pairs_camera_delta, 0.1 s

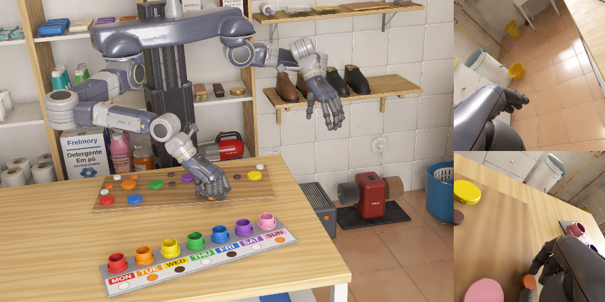R -39 132 1403, 7 91 40, 91 11 -40, 10, tips 17 28 107, 18 64 108, 6 43 74, -10 40 66, -22 39 59. L 292 -94 1597, 7 91 41, -46 -33 82, 96, tips 15 12 123, 21 -106 124, 4 -106 125, -13 -107 122, -28 -104 102. Base. Camera 691, -7 -91 -40

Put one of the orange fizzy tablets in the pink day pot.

R: position x=+0 y=+4 z=+1 rotation rx=+0.0 ry=+0.1 rz=+0.0 grip=-2 thumb thumb_x=+0 thumb_y=+1 thumb_z=+0 index index_x=+0 index_y=-3 index_z=-1 middle middle_x=+0 middle_y=+0 middle_z=+0 ring ring_x=+0 ring_y=+0 ring_z=-1 little little_x=+0 little_y=+0 little_z=+0 | L: position x=+0 y=+0 z=+0
